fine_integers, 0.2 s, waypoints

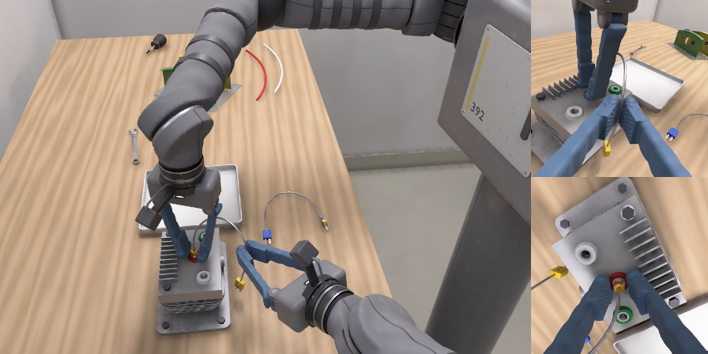R 582 -43 93, 0 0 -100, 88 -48 0, 18. L 503 19 126, 43 -87 -24, -90 -44 -1, 0. Camera 610 531 731, -19 -73 -65, -97 26 0
58200,-4321,9297,27003,16035,-40,1754,50333,1883,12635,17538,-10971,13752,43

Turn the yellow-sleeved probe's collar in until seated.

58190,-4298,9298,27019,16023,-35,0,50334,1889,12623,17536,-10967,13754,0
